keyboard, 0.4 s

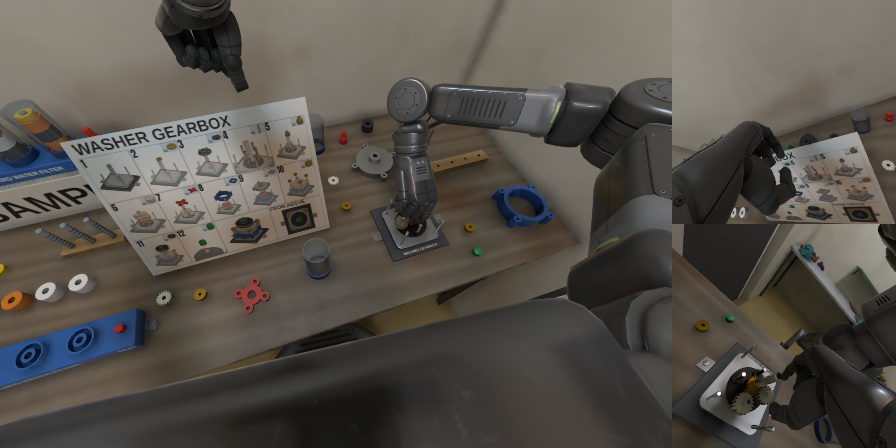R 161 469 300, -9 100 -3, 33 0 -94, 22, tips 15 21 125, 15 72 126, 6 43 70, -9 40 62, -21 39 56. L -150 223 363, 1 100 0, 60 0 -80, 6, tips 17 -32 106, 18 -62 108, 6 -44 75, -10 -40 66, -22 -39 59. Base. Head -12 59. Camera 566, 0 87 49, 100 0 0

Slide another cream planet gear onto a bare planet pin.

R> r8 middle 0 2 3 ring -1 0 2 little 0 0 2 L> x1
